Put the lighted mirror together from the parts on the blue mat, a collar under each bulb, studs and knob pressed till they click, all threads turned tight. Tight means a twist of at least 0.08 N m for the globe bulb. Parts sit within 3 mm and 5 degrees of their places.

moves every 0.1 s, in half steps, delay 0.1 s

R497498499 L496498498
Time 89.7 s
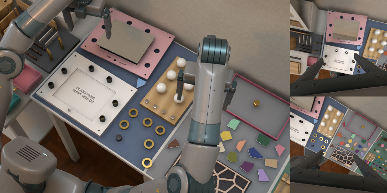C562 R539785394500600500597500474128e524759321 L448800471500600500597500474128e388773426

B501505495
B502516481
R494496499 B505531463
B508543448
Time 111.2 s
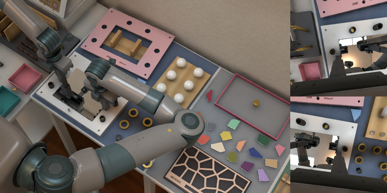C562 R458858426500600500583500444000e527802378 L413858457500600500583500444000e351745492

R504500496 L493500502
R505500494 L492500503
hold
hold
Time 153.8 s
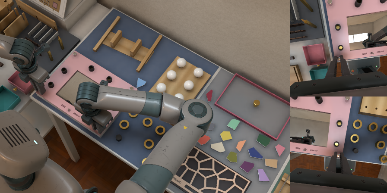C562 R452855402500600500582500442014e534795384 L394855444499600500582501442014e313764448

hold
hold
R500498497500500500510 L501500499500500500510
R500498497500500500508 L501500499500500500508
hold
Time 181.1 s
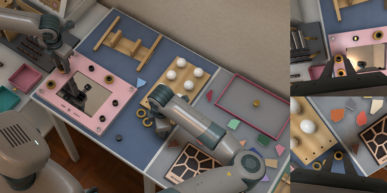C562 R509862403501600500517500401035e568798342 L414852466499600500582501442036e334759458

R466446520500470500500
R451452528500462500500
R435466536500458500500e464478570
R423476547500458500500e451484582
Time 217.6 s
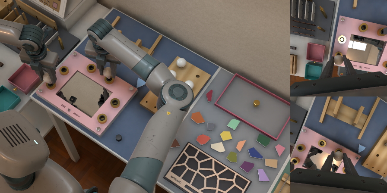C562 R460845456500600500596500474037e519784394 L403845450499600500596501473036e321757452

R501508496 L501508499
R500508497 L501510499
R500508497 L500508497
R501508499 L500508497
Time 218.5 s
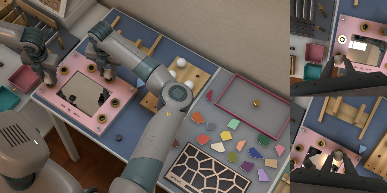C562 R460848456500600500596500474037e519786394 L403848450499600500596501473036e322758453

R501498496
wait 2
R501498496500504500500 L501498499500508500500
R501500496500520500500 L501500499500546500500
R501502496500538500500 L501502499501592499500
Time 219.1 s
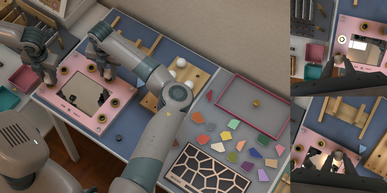C562 R460848456500600501595500470037e519786394 L403848450499600500594501465036e322758453

R501502496500550500500 L501502499501624499500e500502500
R501502496500554500500 L501502499500636500500
R501502496500556500500 L501502499500638500500
R501502496500556500500 L501502499500640500500e504502501
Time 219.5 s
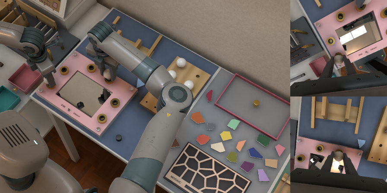C562 R460848456500600501584500445037e519787394 L403848450500600500550501414036e322758453

R501502496500556500500 L501502499500640500500
R501502496499556501500 L501502499500640500500
R501502496499554501500 L501502499500636500500e497502500
R501502496500554500500 L501502499500634500500
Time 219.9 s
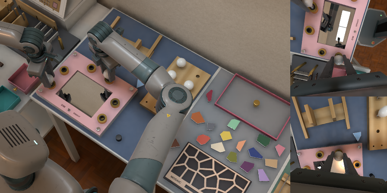C562 R460848456500600501560500420037e518789394 L403849450500600500467500406036e321758453

R501502496500554500500e497504500 L501502499500634500500e500498500
R501502496500554500500 L501502499500634500500
R501502496500552500500 L501502499500632500500
R501502496500552500500 L501502499500632500500e501502501
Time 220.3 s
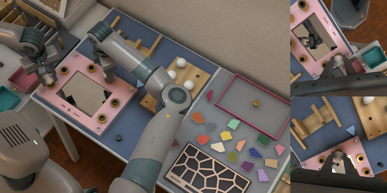C562 R460848456500600501531500405037e518789394 L403849450500600500408500460036e321758452

R501502496500554500500 L501502499500632500500
R501502496500554500500 L503502500501632499500e500496500
R501502496500554500500 L503502500501634499500
R501502496500554500500 L503502500501636499500
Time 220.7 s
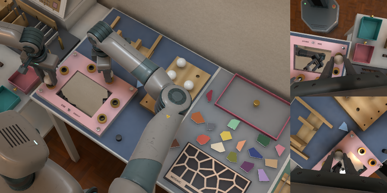C562 R460848456501600500499500400037e518791394 L403849450500600500408500539036e321758452

R501502496500556500500 L503502500500638500500
R501502496500556500500e497506500 L503502500500638500500e504500504
R501502496500544500500 L503502500500610500500
R501502496500526500510 L503502500500564500510
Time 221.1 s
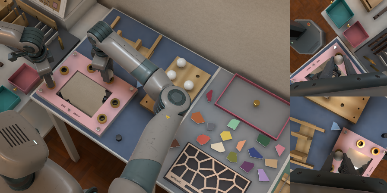C562 R460849456501600500463500407037e517792394 L403849450500600499475501597036e322758453

R501502496500482500500 L503500500500500500500
R503498497500430500500 L503498497500444500500
R503494497500390500500 L501496496501406499500e499500499
R500494497500372500500 L498496496501390499500
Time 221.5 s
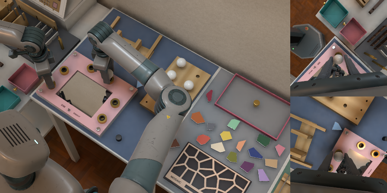C562 R460849456501600500484500401047e517792394 L403849451500600499464501593046e322758453

R500496497500368500500e504480501 L500496497500388500500
R500496497499368501500 L501496499500386500500e501500501
R500498497499368501500 L501498499500386500500
R501498499500368500500 L501498499500386500500
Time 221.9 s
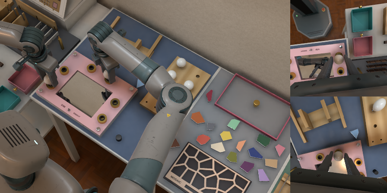C562 R460849455500600500561500421047e518788394 L403849451501600500412501548046e321758452

R500498497501368501500 L500500497500388500500e504500501
R500498497500368500500 L500498497500388500500
R500498497500368500500 L500498497500386500500
R500498497500368500500e497488503 L500498497500386500500e504500501
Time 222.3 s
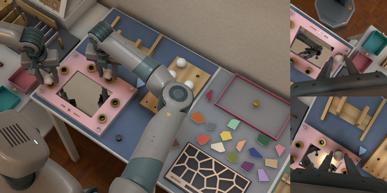C562 R460849456500600500600500491047e519787394 L403849451501600500402501480046e321758452

R500498497500368500500 L500498497500386500500
R500498497500368500500 L501498499500388500500
R503498497500368500500 L501498499500386500500e506500503
R500498497500368500500 L500498497499386501500
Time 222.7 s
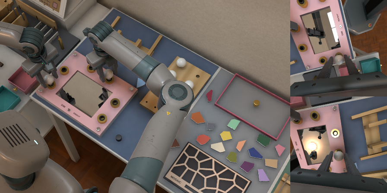C562 R460849455500600500574500567047e519785394 L403849451501600500439501421046e321759452

R501498499500368500500 L500498497500386500500
R500498497501366501500e499490501 L500498497500388500500e504498501
R500498497501366501500 L500498497500388500500
R501498496500368500500 L500496497500386500500
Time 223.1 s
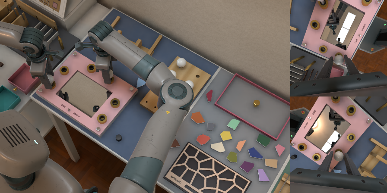C562 R460849456500600499500501600047e519783394 L403849451500600501505501400046e321759452

R501498496500368500500 L501498496500386500500
R501496499500368500500 L500498497499386501500e503500503
R501496499501396501500 L500498497499412501500
R501498499501442501486 L501498499500450500486
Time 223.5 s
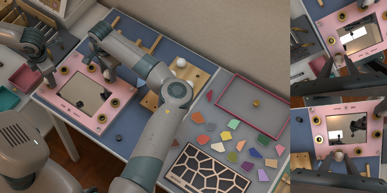C562 R460848456500600499423501563047e519782394 L403849451500600500573500432046e322758453

R500498497500508500500e496498502 L501498499500506500500
R500498497500568500500e495500503 L501498499500560500500
R500498497500610500500 L500498497500596500500
R501498496500628500500 L500498497500610500500
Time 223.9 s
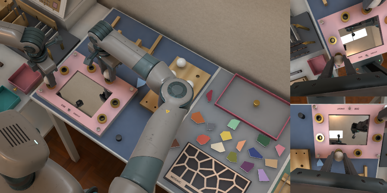C562 R460849456500600499434500575037e519782394 L403849451500600500562500422036e322758453

R501498496500632500500e497508500 L500498497500612500500e500500500
R501498496500632500500 L500498497500612500500
R501500496500632500500 L501498499500614500500
R501500496500632500500e496508502 L501498499500614500500e501500501
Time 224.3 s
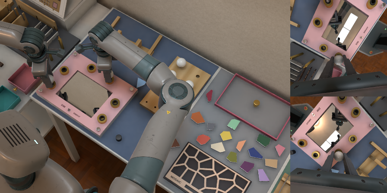C562 R460849456499600500520500598037e519784394 L403849450500600500488500401036e322759453

R500500497500632500500 L500498500500614500500
R500500497500632500500 L500498500500614500500e500496500
R500500497500634500500 L500498500500612500500
R501500496500634500500 L500498500501612499500
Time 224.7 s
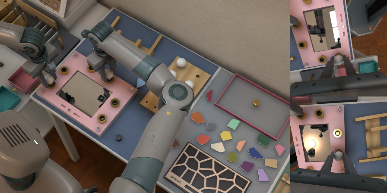C562 R460849456500600501580500560037e519784394 L403849450500600500432500426036e321758453

R501500496500632500500e496508502 L500498500501614499500e503500500
R501500496500632500500 L500498500501614499500
R501500496499632501500 L500498500501614499500
R501500496499632501500 L501498501501612499500
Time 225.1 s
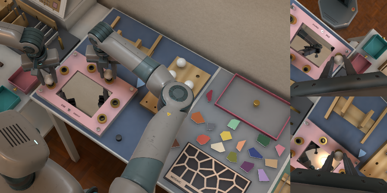C562 R460849456500600501598500482037e519786394 L403849450500600500401500488036e321758452

R501500496500632500500e493512502 L503498500501612499500e504498501
R500500497500632500500 L503498500501614499500
R500500497500632500500 L503498500501614499500
R500500497500632500500 L503498500501614499500
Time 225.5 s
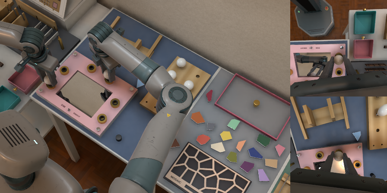C562 R460849456501600500545500410037e518789394 L403849450500600500422500563036e321758453

R500500497500632500500e494516500 L503498500500612500500e503498503
R500500497501632501500 L503498500500612500500
R500500497501604501500 L503498500500588500500
R500498497500560500500 L504498498501552499500
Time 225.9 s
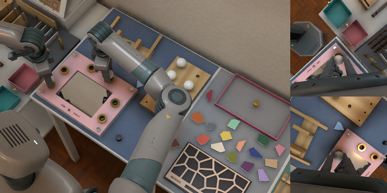C562 R460849456501600500468500405037e517792394 L403849450500600499478500597036e322758453

hold
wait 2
L500498497500500500500
hold
hold
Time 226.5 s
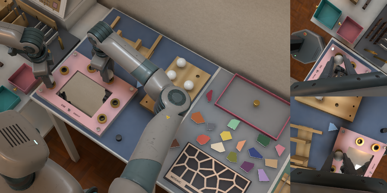C562 R460849456501600500459500409037e517793394 L403849450500600500487500599036e321759453

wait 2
R501498496501454501511 L503498497500460500511
R501498496501408501500 L504498498500420500500
R501498496500378500500 L504498498500392500500e503504503
R501498499500370500500 L501498499500388500500
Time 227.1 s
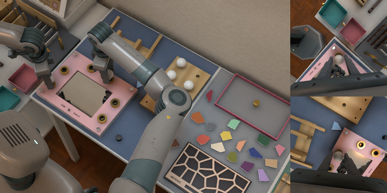C562 R460849455500600501483501402048e518792394 L403849450500600499466500594047e321759453

R501498499500368500500 L501498499500386500500e497498500
R501498499500368500500 L500498497500386500500
R500498497500368500500e500482503 L501498499500386500500
R500498497500368500500 L500498497500388500500
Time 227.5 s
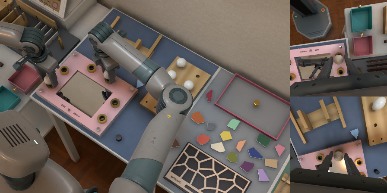C562 R460849456500600501568500426048e519789394 L403849451500600499409501542047e321759453

R501498499500368500500 L500498497501388501500e499498501
R500498497500368500500 L500498497501386501500
R500498497500368500500 L501498499501386501500
R500498497500368500500e497488503 L501498499500386500500e506500503
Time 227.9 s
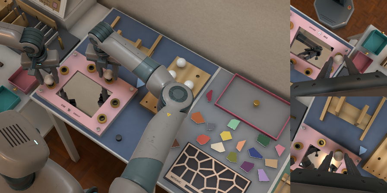C562 R460849456500600500599500489048e519787394 L403849451500600500402500481047e321759452

R500498497500368500500 L500498497500386500500
R500496497500368500500 L500498497500386500500
R500496497500368500500 L500498497500388500500e501502501
R501498499501366501500 L500498497500388500500
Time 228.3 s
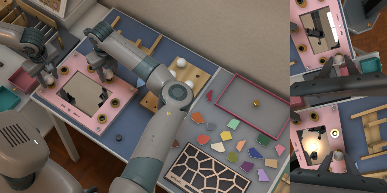C562 R460849455500600500575501566048e519785394 L403849451500600500438500422047e321759453

R501498499501366501500e497490503 L500496497500388500500
R501498496500368500500 L501498496500386500500e509498502
R501498496501368499500 L501498496500386500500
R500498497500368500500 L500498497500386500500
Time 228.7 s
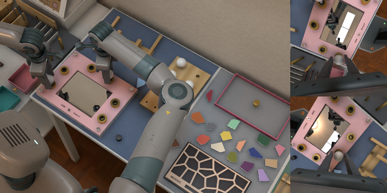C562 R460849455500600499492501600048e519783394 L403849451500600500512500401047e321759453

R501498499501368501500 L500498497500386500500
R501498499501376501500 L501498499500394500500e506498503
R500498497501414501500 L501498499500426500500
R500498497500464500485 L501496499500470500485
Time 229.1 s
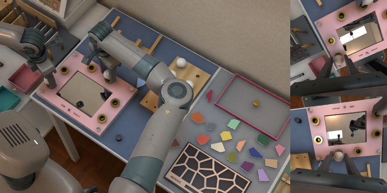C562 R460849456500600499429500570048e519783394 L403850451500600500567500426047e321760453

R500498497500532500500e495500503 L500498497500528500500
R500498497500588500500 L500498497500576500500
R500498497500620500500 L500498497500604500500
R501498496500630500500e497506500 L500498497501612501500e504498501
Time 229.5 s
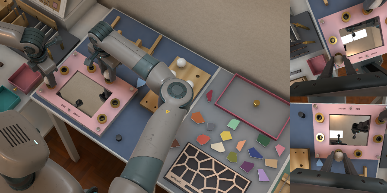C562 R460849456500600499433500574037e519782394 L403849451500600500563500423036e321759453

R501498496500632500500 L500498497501612501500
R501498496500632500500 L500498497500612500500
R501498496500632500500 L500498497500614500500
R501498496500632500500e496506502 L501498499500614500500e501498501
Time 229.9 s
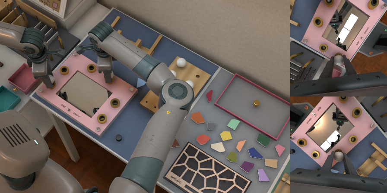C562 R460849456499600500518500598037e519784394 L403850450500600500490500400036e321760453

R501498496500634500500 L500498500500614500500
R501498496500634500500 L500498500501614499500
R501498496500632500500 L500498500501614499500e499498499
R500498497500632500500 L500498500503612500500
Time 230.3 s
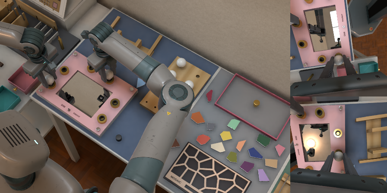C562 R460849456499600500579500561037e519785394 L403850450500600500434500425036e321760453

R500498497500632500500e492510503 L500498500503612500500
R501498496500632500500 L500498500503614500500
R501498496500632500500 L501498499501614499500
R500498497499632501500e493512502 L501498499501614499500e500500500
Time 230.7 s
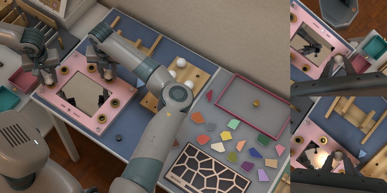C562 R460850456500600501597500474037e519788394 L403850450500600500400500495036e321759453

R500498497499632501500 L501498499500614500500
R500498497500632500500 L503498500500614500500
R500498497500632500500 L503498500500612500500e503502503
R500498497500634500500 L503498500501612499500
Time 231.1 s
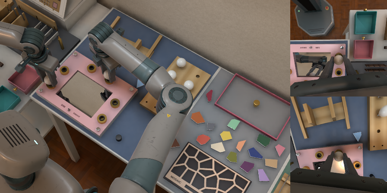C562 R460850456500600500555500417037e518790394 L403850450500600499416500554036e321759453

R500498497500634500500e493514502 L503500500501614499500e503498503
R500498497500626500500 L503500500500608497500
R500498497500586500500 L503498497499574499500
R500498497500534500511 L503498497500530500511
